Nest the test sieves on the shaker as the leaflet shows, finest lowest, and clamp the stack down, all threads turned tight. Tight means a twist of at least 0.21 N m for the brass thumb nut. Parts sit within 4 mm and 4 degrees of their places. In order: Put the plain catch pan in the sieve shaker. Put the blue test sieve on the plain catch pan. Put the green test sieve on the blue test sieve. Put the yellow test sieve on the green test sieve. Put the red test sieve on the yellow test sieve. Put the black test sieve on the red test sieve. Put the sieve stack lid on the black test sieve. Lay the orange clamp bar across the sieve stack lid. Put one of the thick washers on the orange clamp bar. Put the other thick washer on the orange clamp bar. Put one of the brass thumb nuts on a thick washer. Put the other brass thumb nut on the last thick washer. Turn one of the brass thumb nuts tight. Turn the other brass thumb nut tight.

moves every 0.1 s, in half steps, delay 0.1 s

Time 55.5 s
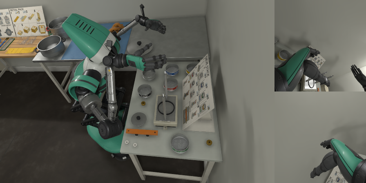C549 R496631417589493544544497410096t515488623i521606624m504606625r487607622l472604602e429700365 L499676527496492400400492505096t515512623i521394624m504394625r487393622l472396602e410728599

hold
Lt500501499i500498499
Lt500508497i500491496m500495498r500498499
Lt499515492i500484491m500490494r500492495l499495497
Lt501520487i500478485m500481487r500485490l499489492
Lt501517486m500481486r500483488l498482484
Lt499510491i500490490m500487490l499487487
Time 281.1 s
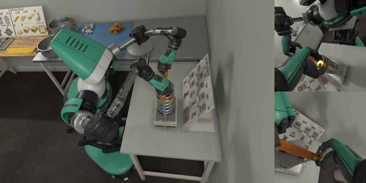C549 R500692408500600501596500470025t514526625i523566626m506565625r490541557l478541552e436652339 L506695451499600499572502569024t513473624i524434625m506434625r491460557l479460552e474676521

R499500502500410500500i500502500m500502500 L497498503502410501500t501500500i500497500m500498500
R498498500500390500500t500499500i500503500m500503500 L498498500502388501500t501500500i500497500m500498500e441494582
R500498500502382500500t500497500i500503500m500503500 L500498500500380500500t500502499i500496500m500497499
R500498500502382500500t500494500i500506500m500506500r500500503l501500502 L500498500500380500500t501506499i500495500m500494499r500500503l500500502
R502500500502382500500i500504500r500499504l501499505 L500500502500380500500t501505500i500497500m501495500l500500503e446486548
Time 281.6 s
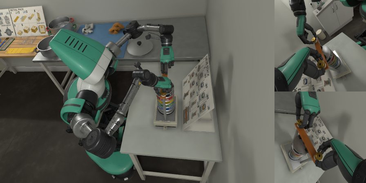C549 R499692408500600499583501556033t514523625i523571626m506570625r490540558l478540552e434666327 L506695451499600500492499600032t514476624i524428625m505429625r491460559l478460553e461675538

R502500500502382500500t501497500i500502500e532550507 L500500500500380500500m501498500l500501503
R502500500502382500500t501503500i500499500m501500500r500500505l500499506 L500500498500380498500t500500501m501500501r499499506l501501505
R500498500502382500500t500507500i500494500m501495500r500501505 L500498498500382498500t500495500i500504500m500505500
R500500500500382502500e568524570 L500500498500382498500
R500500502500386502500t500506500i500494500m500495500 L500500500500386498500t500495500m500505500r500500501l500500501
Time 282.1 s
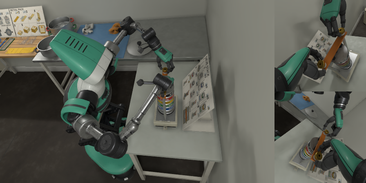C549 R500692408501600500496500600029t515525625i524569626m507570625r490540566l478539560e445676334 L506695451498600500411498546031t515476624i524430625m506429625r490460566l479461559e456668540

R500498502500392500500t500501500i500499500m500498500e556500588 L502500500502392500500t500496500i500504500m500505500e524440443
R500500502500438500500t501510497i500494498m499496498r500500499l501500499 L500498500501438498500t500497500m500505500
R498500500498502500500t502523492i499489496m499491496r500500497l501500497 L500498500501502498500t500501500i500504500
R496500499498562500500t503528489i498485495m499488495 L499498502501562498500t502492498i500502500m500503499r500500499
R496498501498598500500t502518494i498490497m500494498r500500497l501500497e450492426 L496498501500596500500t503479494i499507498m500508497r500500497l500500497
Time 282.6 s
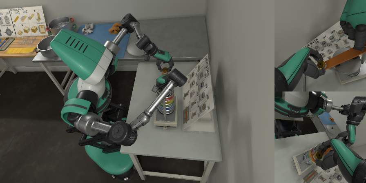C549 R500693408501600500468500595022t514529624i524567625m506565624r490540564l479539557e450677341 L506695451499600500402499519025t515474624i524433625m506434626r490460566l479461560e458664536

R496498501500614502500t504521493i498488497m500493498r500500497l501500497 L496498501500612498500t503469489i498512496m500512495l501500497
R496498501500618500500t504523491i498487496m500492497e432470432 L499498502500616498500t502474491r500500497
R496498501500618500500t504521493i499490497m500494498r500500497l500500498 L499498502500618498500i498513496r500500497l501499497e502530510
R496498501500618500500t504522493i498489497r500500497l500500498 L499498502500618498500t502479493i499512497
R496498501500618500500t504523493m500493498l500500498 L496498501498618499500t502481494i499510497m499510496r500500497l500500498
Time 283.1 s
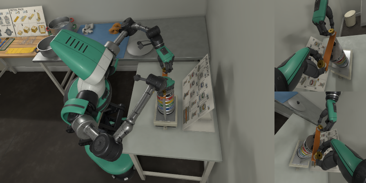C549 R500693408499600500562501578022t514529624i524566625m506565624r490540559l479539554e435670326 L506695451499600501462499592022t515471624i523433625m506434625r490460561l479460555e457673541

R496498501500620498500t504522493r500501498l500501498 L497498503498618500500t502484495i499508498m499509497r500500497l500500498
R499498502498620499500t504520494m500494498e494430534 L497498503500618500500t502486496i499507498m500508497l500500498e558504439
R499498502498620500500t504518494i499490497r499501499l500501499 L496498501500618498500t502488497i499508498m500507497r500499497l500499498
R500498500498610499500t504517495i499491498m500495499r499501499l500501499e516432568 L494498501500610498500l500499498
R500498500498596499500t504516495m500496499 L495500503500596500500t502488497i499507498
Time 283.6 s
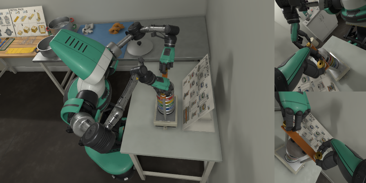C549 R499693408499600501600501490022t514528624i524566625m506565624r490541557l479541552e434654335 L506695451500600499557501582023t514472624i523433625m505434625r490459557l478459552e470676526

R500498500498566499500i499492498m500497499r500501499l500501499 L495498503502566500500r500499499l500499499
R500498500498532499500t503516495r500501499 Li500505499m501506498
R500498500498510500500t503515496i499493498m500498499 L495498503502508500500t504487497r499498499
Rt503516495r500501499
Rt503517495m500497499
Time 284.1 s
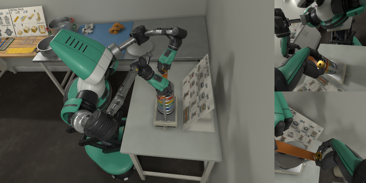C549 R499693408500600501592500462023t515528624i524566625m506565624r490542556l478542551e436650341 L506695451499600499578501562023t513472624i524434625m506434625r490458556l478458551e474676519

L498498500500500500500
hold
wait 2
L498498500500500500500
Rt504518495i498492498m500496499
hold
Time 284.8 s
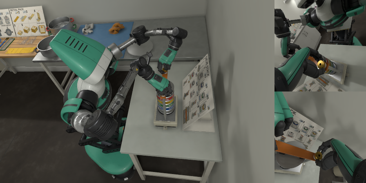C549 R499693408500600501592500462023t515528624i524566625m506565624r490543556l478542551e436650341 L506695451499600498579502561023t514472624i524434625m506434625r490457556l478458551e475676519

Lt504487497i499505499
Rt504516496i499492498m500497499 Lt504488497i499504499m500505498
R502498500500486500500t501507498i500496499m500498499 L497500503504484499500t502495499i499502499m500502499
R502498500500468500500t499500500i501500500m500501500 L495500503506464499500t499500500i500499500m500499500
R500498500500436500500t500499500i500501500 L495498503504434501500t500501500
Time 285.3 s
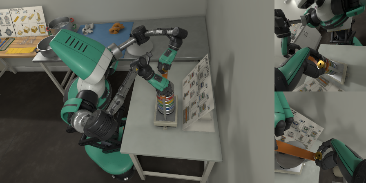C549 R499693408500600501594500467023t515527624i523566625m506565624r490543556l478542551e436652339 L506695451499600499575502566024t514473625i524434625m506434625r490457556l478458551e474676521

R500498502500406500500t499499500i500502500m500502500e481548439 L497498503502404501500t501501500i500498500m500498500e452498577
R500500500500388500500t500498500i499503500m500503500 L499498502500386500500t502501500i500497500m500498500
R498498500501382498500t500497500i500504500m500504500 L499498502500380500500t501503500i500495500m500496500
R500500498501382498500t500494500i500504500m500506501r500500503l500499504e502564467 L500500502500380500500t501506499i500495500m500494499r500500503l501502502e439492564
R502500500502382500500t500496500r500499503l500499503 L502500500500380500500t501504500r500501504l501503503
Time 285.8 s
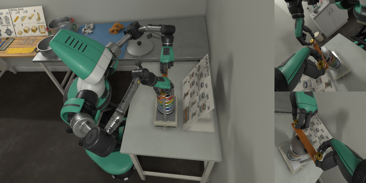C549 R499692408500600500587500549031t515524624i523571625m506569624r490543556l478542551e433666326 L505695451498600500500500600032t514476625i524429625m506429626r490457556l478458551e461676538

R504500499502382500500r500498507l501498506 L500500498500380498500m500498500r500502507l500502505
R502498501502382501500t500502500i500499500m500499500r500498508l501498506 L500500498500380498500t500498500r500502508l500501507
R502498500502382501500t500506500i500495500m500495500e559532550 L500498498500380498500t500494500i500504500m500507500e490462494
R500500502500380502500 L501498498500382498500m500505500
R500500500500386500500t500505500i500495500m500495500 L501498498500386498500t500495500i500504500m500505500
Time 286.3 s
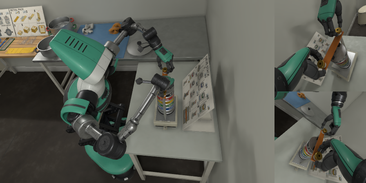C549 R500692408500600500505500600031t515524624i524570625m506570625r490540565l479539559e446676335 L506695451498600500415498552032t515476624i524429625m506429625r490460566l478461559e456668540

R499500502500396500500t501500500i500499500m501500500e555502586 L501498498501396498500t500496500i500504500m500505500e526444445
R498500500500444500500t501511497i499495498m500495498r500500499l500501499 L500498500501444498500i500504500m500501500
R498500500499508502500t502524492i499488497m500490496r500500497l500500498 L500498500501508498500i499500500m500501499
R498500499499568502500t503533487i498484495m499485494l501500497 L499500502500566498500t503484496i499505499m500506498r500500498l501500498
R496498499498600500500t504528490i498485496m499488496r500500497l501501497e445490423 L499500502500598498500t503476492i499509497m499511496r500500497e473548550
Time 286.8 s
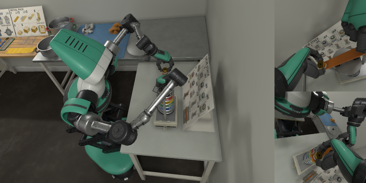C549 R500693408500600501462500593022t514529623i524567625m506566624r490540564l479539558e450677340 L506695450499600500401499512026t515473625i523432625m506432625r490460566l478461560e458665536

R496498501498614500500t505530488i498484495m499487495r500500497l501501497 L499498502500614498500t502478492l501499497
R496498501500618500500t505529488r500500497 L499498502500618498500t501479492i499510497r500500497l501499497
R496500501500620500500t505526490i498487496m500490496r500500497l500500498e437462451 L499498502500618498500t501478492i498512497m500511496r500500497
R496500501500620500500t505522493i498489497m500492497r500500497l500500498 L499498502498616499500i498511497r500500497l500500498
R496500501500618500500t505518495i498491498m500494498l500500498 L499498502498618499500t500479493r500500497l500500498
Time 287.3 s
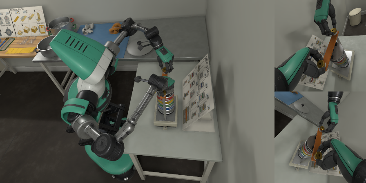C549 R500693408500600499556501583021t514529624i524566625m506565624r490540560l479540554e435669326 L506695451499600501454499589022t516470624i524433625m505433625r490460562l479460555e458674541

R496500501500618500500t504515495i499492498m500495498r500501498l500501498e477436514 L499498502500618500500t500480493l500500498e551508453
R496500501500620498500t503513496i499493498m500496499 L498498500500618500500t500482494i498510497m501510496r500499497l500499498
R498500500498620499500t503512497r500501499l500501499 L496498501500618500500
R498500500498610499500t503513497i499492498r499501499l500501499e518436568 L497498503500608498500t501483495i499509498r500499498l500499498e554498424
R498498500498594500500t503516496i499491498m500495498 L497498503500592498500t502484495i499507498m500509497
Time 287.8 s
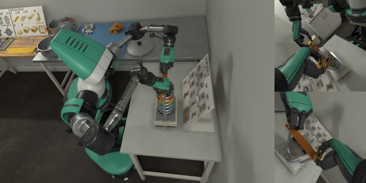C549 R500693408500600501600500497023t515528624i524566625m506565624r490541557l479541552e434654335 L506695451499600500551501586023t513471624i523433625m506433625r490459558l478459553e471676526

R498498500498550499500t501508498i499497499m500498499r500501500 L494498501500548500500t501493498i500503499m500504499l500500499
R500500500498498499500t500500499i500501500m500501500r501499501l500499501 L496498501502496501500t501500500i500499500m499500500r500500501l500500501
R500500500498444500500t500499500i500502500m500502500 L496498501502444500500t501500500i500498500m500498500e472494546
R498500500500406500500t500499500i500503500m500503500 L498498500502406500500t501500500i500497500m500498500
R499498502502388500500t500499500i500503500m500503500e481560437 L499498502502386500500t502501500i500497500m500497500
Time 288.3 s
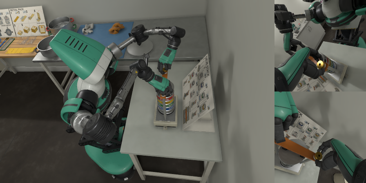C549 R500693408500600500600500491026t515526624i524568625m506566624r491541558l478541552e434656333 L506695451499600500557501582027t512474624i524432625m505432625r490459558l478459552e469676528

R500498500502382500500t500497500i500504500m500504500 L498498500500380500500t501502500i500496500m500496500
R500498500502382500500t500495500i500504500m500505500r500499502l500500502 L500498500500380500500t501506500i500496501m501495500r500500502l501502503e437492564
R502498500502382500500i500502500m500504501r499501505l501498503 L502498500500380498500t501505500r500500504l501501504
R502498500502382500500r499501505l501499505 L500498498500380498500m501499500r500501503l500500503
R502500500502380500500t500501500r499500506l501499506e552544531 L500500498498380499500t501498500i500501500m500501500r500501506l500500505
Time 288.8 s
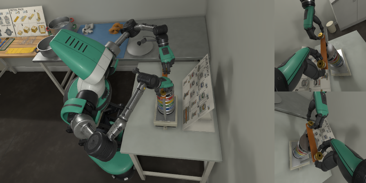C549 R500692408500600499561501579036t515522624i524573625m506573625r490541561l479539554e436671327 L506695451499600501461498592037t514479624i524427626m506426625r490459561l479460556e457673541

R502500501502380500500t500505500i500496500m500496500 L501500498498380499500t501495500i500506500m500505500e490464494
R502498501502382500500m500495500 L501500498500382498500m500505500l501501503
R500496502502386501500i500496500m500495500 L501496498500386498500t500496500i500506500m500505500e516438455
R498500500500396502500t500503500i500496500m500495500 L500498498500394498500t500497500i500504500m500505500
R499500502500444500500t500503500i500496500 L500498500501444498500t500499500i500502500m500501500
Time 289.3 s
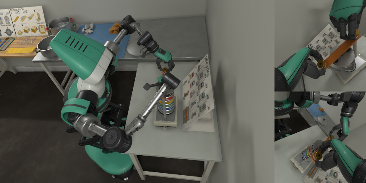C549 R500692408500600501466499594028t515526624i524569625m506568625r490540566l479539560e451676343 L506695451498600499401498517027t515474624i524432626m506431625r490460566l479461560e458662534

R499500502498510500500t500501500i499500500m500499500 L500500500501510498500t501489497i499507498m500505498r500499498l500500498
R498498499498568500500t501514496i499495498m500494497r500500499l500500498e464494443 L498500500501568498500t503476492i498512496m499510495r500500497l500500497
R498500499498600500500t503526491i498488496m500489495r500500497 L496498501500598498500t502475491i498513495m499511495r500500497l501500497
R496498499500614500500t505530488i499486495m500487494l501500497 L499498502500614498500t502475491i498514496r500500497l501500497
R496498499500618500500t505530488i498484495m499485494r500500497e433472434 L499498502500618498500t502475491i498516495m500510496r500500497e490544527
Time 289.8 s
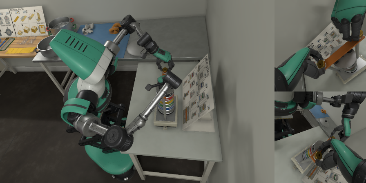C549 R500693408500600499498501600022t514529623i523567624m506565624r490540564l479539558e443675332 L506696451499600500412499547022t515471623i524433625m505434624r490460563l479461557e456670541

R494498501500618500500r500500497l501501497 L499496502498618499500r500500497l500500498
R494498501500618500500t505528489i498485496m499486495 L499496502498618499500t502477492i498515496r500500497l500500498
R496498501502620500500t505526490i498486496m500488495r500500497l500500498e459442493 L499498502498618500500t502479493i498514496m501509497l500500498e539514472
R496498501500620500500t504523492i499488497m501490496r500501497l500500498 L497498503498618500500t502482494i498513496m501508497r500499497l500499498
R497498503500620498500t504520494i499490498m501492497l500500498 L497498503498618500500t501484495i498512497m500507498l500499498
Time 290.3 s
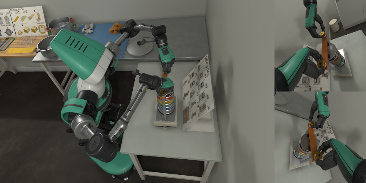C549 R500693408499600500584500554021t515529624i523567625m505564624r490540560l479540554e432663327 L506695451499600501493499600022t515470623i524433626m506434625r490460559l479461554e462675537

R497498503498618499500t503517495i499491498m500493498r500501497l500501498e507428558 L497498503500618500500t502486496i498511497m500507498e561500426
R499498502498608499500t503515496i499493498m500494498r500501498l500501498 L495498503500608498500t503487496i498510497m500507498r499499499l500499499
R498498500498594499500t502513497i499494499m500496499 L495498503500594500500t503488497m500506498l500499499
R498498500498564499500t502512497i499495499r500501499l500501499 L495498503500562500500
Rm500497499r500501499 Lt504485495m500506497r500499499l500499499
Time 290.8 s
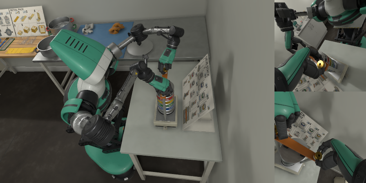C549 R499693408500600501595500468023t515527624i524566625m506564625r490541557l478541551e435650340 L506695451499600499574501567023t514472624i523434625m505434625r490459557l478459551e474676520

R498498500498508500500t503512497 L495498503502506500500t503483494i499510497m501506497
Rr499501499 Lt503481494i499510497m501507497r500498499
Rt503513497 Lt503478493i499512497m501509497
L498498500500500500500t504474491i498513496m500510496
hold
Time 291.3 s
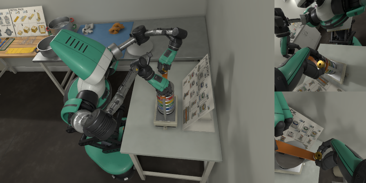C549 R499693408500600500592500462023t515527624i524566625m506564625r490543556l478542551e435649341 L506695451499600499578501562022t514472624i524435625m505434624r490457556l478458551e475676519

hold
Lm501510496
L498498500500500500500
hold
hold
hold
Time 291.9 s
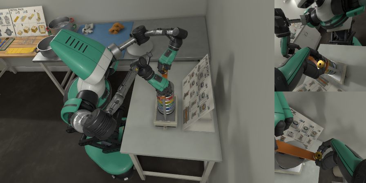C549 R499693408500600500592500462023t515528624i524567625m506565625r489543556l478542551e436649341 L506695451499600499579502562022t515471624i524435625m506434624r490457556l478458551e475676519

R500498500500482500500t502511497i499495499 L496498501502462500500t502478493i498511497m500508497
R500498502500458500500t501505499i500498500m500499500 L495498503504426499500t501491498i499505499m500504499
R500500502502426500500t499500500i500501500m500501500 L495498503502396500500t501500500i500499500m500499500e447496582
R500500502502400500500t499499500i500501500 L499498502500384500500t503501500
R500500500502386500500t499498500i500502500m500502500e483564436 L500498500500378500500t503501500i500498500m500499500
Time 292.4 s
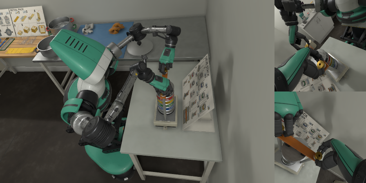C549 R500693408500600500600500506026t515526624i524568626m506566625r489543556l478542551e433657332 L506695451499600501529500596026t513473624i524433625m506432625r490457556l478458551e466676532

R498498500502382500500t500498500i500502500m500502500 L500498500498376500500t502502500i500498500m500499500
R500498502502382500500t500495500i500504500m500505500r500500501 L500498500498376499500t500505500i500495500m500497500
R500500502502382500500t500494500i500506500m500508500r500499502l500499501 L500498500498376499500t500507500i500493500m500493500r500501502l500501501e459478528
R502500500502382500500i500504500m500507500r500498506l501498505e541548515 L500498498500378498500i499494500r500502506l501502505
R501500498502382500500t500504500i500495500m500496500r500498510l501498508 L500498498500378498500t500497500i499503500m501503500r500503510l501503509
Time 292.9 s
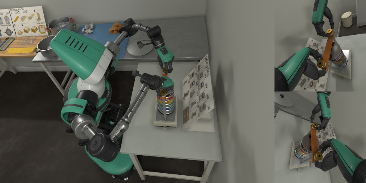C549 R500693408500600500547500588039t515520624i524575626m506574625r490541558l478540553e437671327 L506695451498600501432498573039t515479624i524426625m506425625r490458558l478459552e456672542

R502498500502380500500t500506500i500494500m500495500 L501498496500378498500t500495501m501505500
R500502502500382500500i500494500m500495500e566520573 L501500496500378498500i500505500
R500500502500388500500t500505500i500494500m500495500 L501498498500380498500t500496500i500505500m500505500e531436429
R500500500498402500500t500504500i500494500m500495500 L501498498500390498500t500495500i500505500m500505500
R498498500498436500500t500501500i500498499m500495500 L500496498501428498500t500495500i500501500m500505500
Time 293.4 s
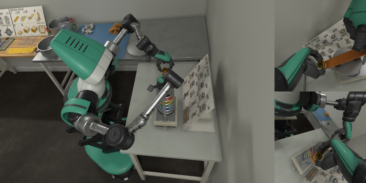C549 R500693408501600501455499589026t515527625i524568626m506567626r490540566l479539559e452676344 L506695451498600499402498481026t514474625i524432626m507433625r490460566l479461560e461659529

Rt500506498i499494498m500497498r500500499 L500498498501468498500t501500500i500499500m500505500
Rt501520493i498489496m500492496r500500497l500500498 Lt502493498i500505499m500503499l500500499
Rt502532487i497483495m499486493 Lt503479493i499512497m499509496r500500497l500499498
Rt502534485i497482494m499484493r500500497l501500497 Lt504474491i498514496m499511495l501500497
R500498500500508500500t502533486r500500497 L500498498500508500500r500500497l501499497
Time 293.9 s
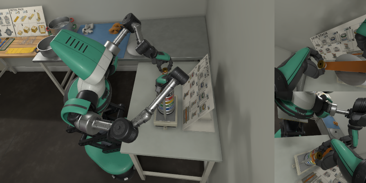C549 R500693408500600500445500583022t516529624i524566625m505566625r490540563l478539557e454676347 L506695451499600500405499467022t513472624i524434625m506435625r490460564l479461558e462657525

R500498500500522500500l501501498 L500498500500524500500t505472490i498514496m500512495r500500497
R500500500500546500500r500500497l501501498e476496458 L498498500498546500500t505469488i498516495m500514494r500500497l501500498e483520539
R500500500500572500500l500500498 L498498500498572500500t505467486i498518494m500515493r500500497l500500498
R498500500500582500500r500501497l500500498 L500498500500582498500r500500497l500500498
R500500500500574500500 L500498498500576498500l500500498
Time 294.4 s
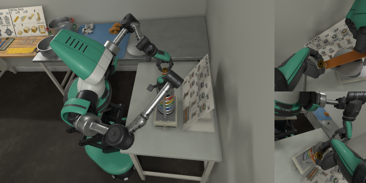C549 R500693408500600500485500599022t516529624i523565625m505566625r490540560l479540554e447676336 L506695451499600500401499511021t515471624i524434626m507435625r490460560l479460554e459663535

R500500500500564500500r500501497l500501498e461486458 L500498498500564498500r500499497l500499498
R500500500500560500500 L498498499498560500500
R500500500500558500500 L498498499498560500500
R500500500500558500500t502533486r500501499l500501499 L497498497498560500500t501468486m499514494r500499499l500499499e490520517
R500500500500558498500 L497498497500560500500
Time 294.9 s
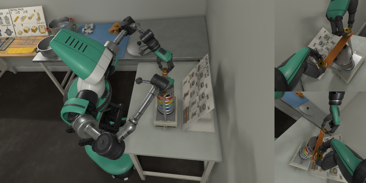C549 R500693408499600500537500593022t515528624i523565625m505565625r490541557l478541552e438672328 L506696451499600500420500560021t519471624i524433626m507436625r490459557l478459552e456671541

R500500498500558498500 L495498497500560500500t498468486m499513494r500499499l500499499
R501500498500558498500e475470491 L495498497500560500500
R501500498500560500500 L493498497500560500500
R501500496500552500500t506533486i498485495r500501499 L493498497500552500500t495469486i498522492m500512494r499498499
R501500496500538500500 L493496497500538500500
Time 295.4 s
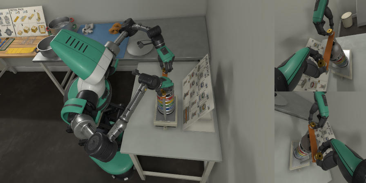C549 R499693409500600501576500565021t511529624i524564625m505566625r490542556l478542551e433666326 L507696451500600500456500590019t522469623i525432626m504437624r490458556l478458551e457675542

R500500498500494500500 L500498498500494500500t491471487
Rt509533486
L498498499t490470487i496521493
hold
hold
R498500500498514500500t509533486 L500498500500512500500t490470487i496520493
